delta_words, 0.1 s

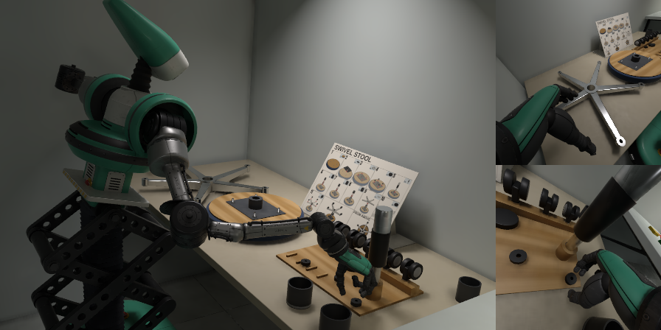R 317 708 1230, 0 100 1, 100 -1 4, 37, tips 15 21 124, 23 73 125, 6 73 125, -10 40 66, -22 39 59. L -365 532 2169, 12 88 -47, -97 0 -26, 96, tips 15 12 123, 21 -106 124, 4 -106 125, -12 -107 122, -28 -104 102. Base. Camera 761, 2 29 96, 100 -5 0

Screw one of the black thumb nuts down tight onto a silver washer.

R right 3 down 6 near 2 tipaway 0 close 1t500499500m500500500r500500500l500500500 L right 0 B500500500
